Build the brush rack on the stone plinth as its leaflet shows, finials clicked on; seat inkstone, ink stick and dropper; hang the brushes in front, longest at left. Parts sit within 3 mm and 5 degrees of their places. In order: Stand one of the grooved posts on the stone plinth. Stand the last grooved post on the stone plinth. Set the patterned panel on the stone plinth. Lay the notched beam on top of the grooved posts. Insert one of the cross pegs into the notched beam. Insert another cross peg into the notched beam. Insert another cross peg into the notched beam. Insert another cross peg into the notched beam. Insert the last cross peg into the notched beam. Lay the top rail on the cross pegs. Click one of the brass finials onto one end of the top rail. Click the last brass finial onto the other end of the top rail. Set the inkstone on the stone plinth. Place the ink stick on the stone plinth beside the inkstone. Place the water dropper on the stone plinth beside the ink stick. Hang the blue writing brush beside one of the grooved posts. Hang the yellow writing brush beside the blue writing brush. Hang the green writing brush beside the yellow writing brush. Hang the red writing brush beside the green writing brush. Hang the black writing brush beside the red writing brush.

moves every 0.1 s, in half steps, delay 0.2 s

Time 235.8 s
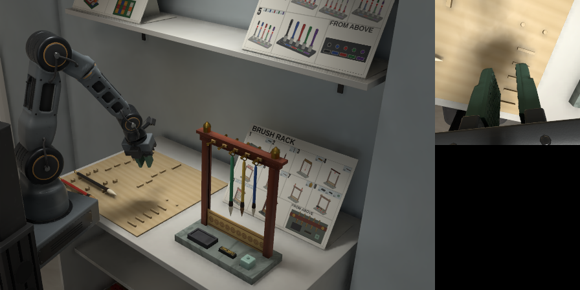C525 R445700642518595526597487479020e391591592

R430524549489470520500
R428524545489468520500
R428524543487468520500
R429526539487468518500
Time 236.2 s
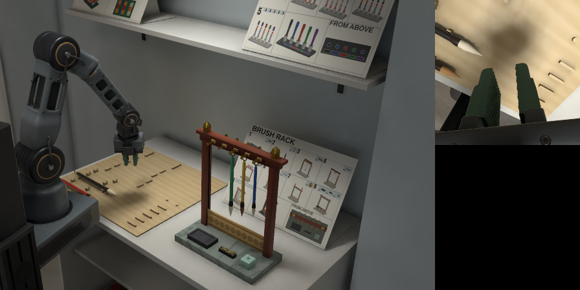C525 R430705653498598520600501503020e394593600

R427526537487468518500
R424526533486468516500
R425528529486468516500
R425530525486468514500
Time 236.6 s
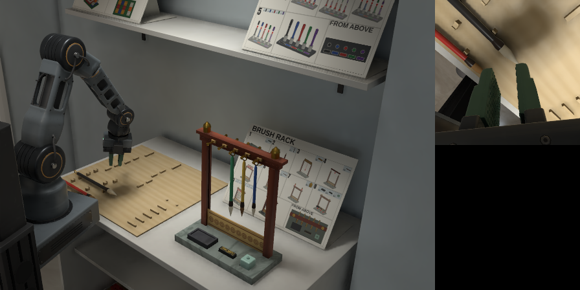C525 R414711661482598507595516525020e395597610

R425530523488468514500
R426530521488466512500
R426532517486466512500
R425534513485466510500
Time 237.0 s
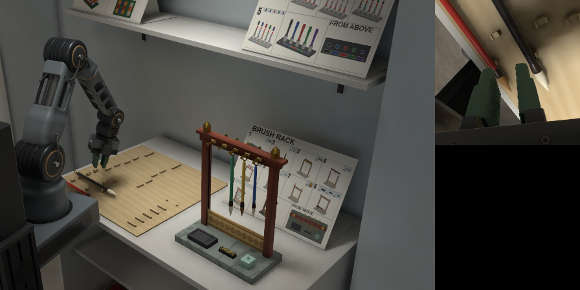C525 R398717666472596491584529545020e393602621

R425536511487464510500
R430540506489466510500
R437546499491472507500
R456542492495484505500
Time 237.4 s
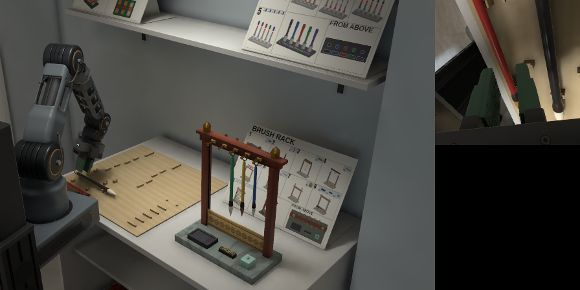C525 R382724669470592474568540562020e388609633

R478534491498494502500
R493520493
hold
hold
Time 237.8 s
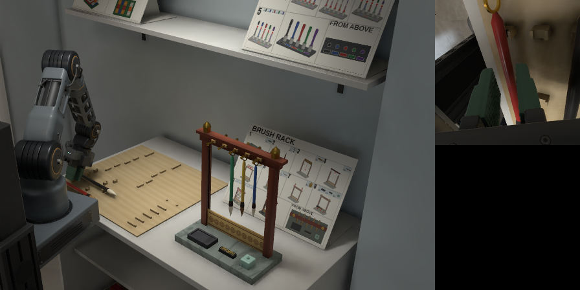C525 R374733668471590467559544567020e383616640

hold
R497510496
R493520493
R493524491
R495520493
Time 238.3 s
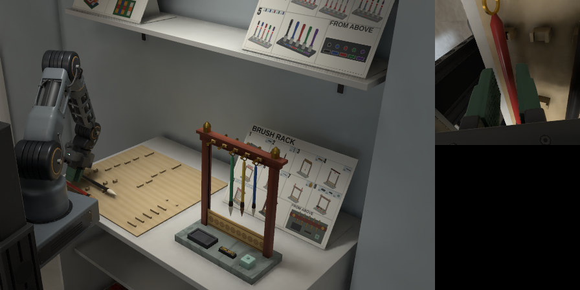C525 R374734668470590467560544567020e383617641

R497512494
R498504498
hold
R500500500500500500480
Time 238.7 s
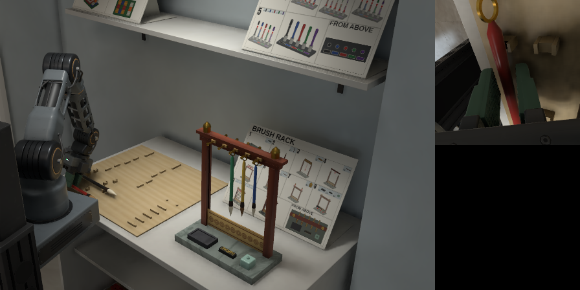C525 R372738666470590467559544567020e383619643

hold
hold
hold
hold
hold
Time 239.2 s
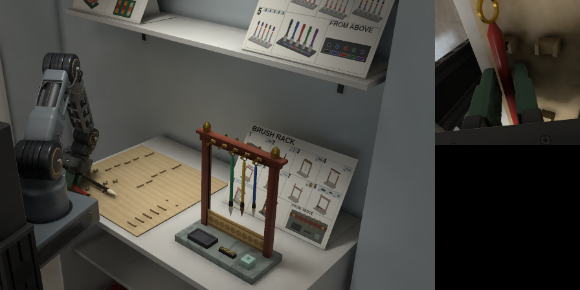C525 R372738666470590467559544567013e383619643

hold
hold
R500482500
R506466499500502500500
R529458494499512496500
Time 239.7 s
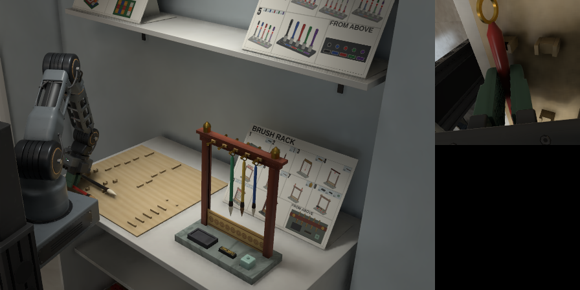C525 R372738666470590467559544567010e383619643

R555460488499524492500
R572462483499532490500
R578466480500536488500
R578472480500536488500
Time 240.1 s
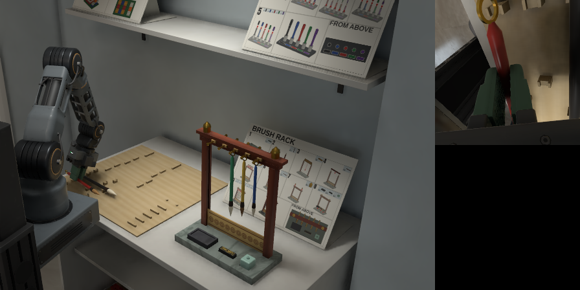C525 R382728664470591472571541557010e388611635

R578474478502536488500
R575474475502536488500
R573474473504536487500
R571476473504534487500
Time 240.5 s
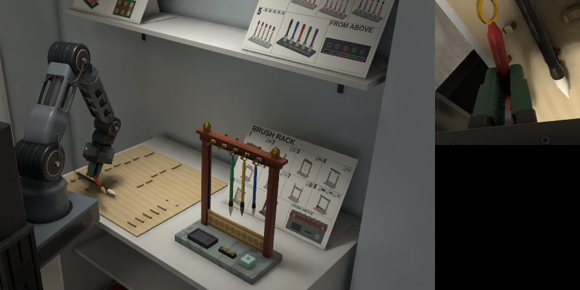C525 R397723660471594480586535538010e394607628

R571476471504534485500
R570478469506536485500
R568478468506536487500
R568478466508534487500
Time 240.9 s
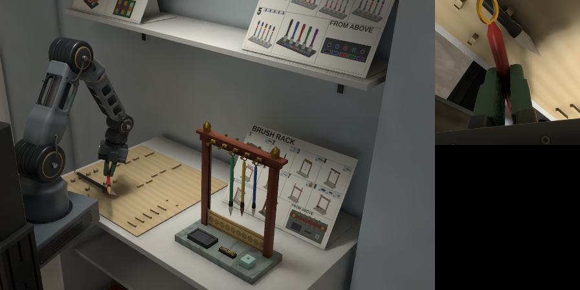C525 R412718653476597490596525515010e398601618

R568478466508534485500
R565480462508534485500
R565480462508534483500
R565482458510534482500
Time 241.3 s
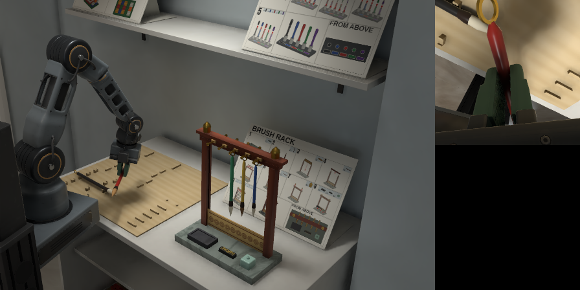C525 R427713646485599502598515491010e400597608

R564480456510532482500
R562480452510532482500
R561480450509532480500
R559482449509532480500
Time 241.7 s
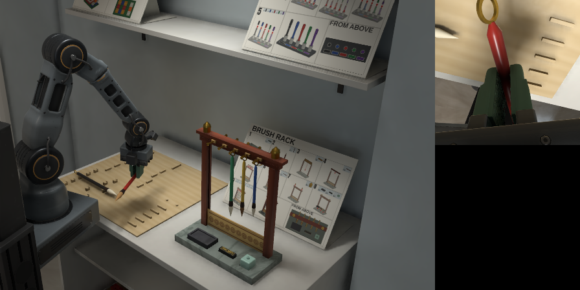C525 R440709636499599511595505468010e399594599

R559482445509532478500
R556484439507532479500
R553486437507530477500
R551486434507530477500
